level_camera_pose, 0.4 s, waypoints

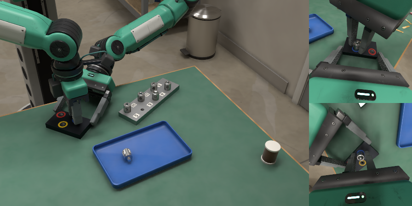R -183 562 652, 0 100 0, 49 0 -87, 27. L -188 578 673, -36 43 -83, -92 0 39, 100. Camera 594, 2 62 78, 100 -2 0
R454640413500600500549500413027 L453644418464543417408500539100

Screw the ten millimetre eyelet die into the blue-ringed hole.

R454640413500600500567500426027 L453644418464543417408500539090
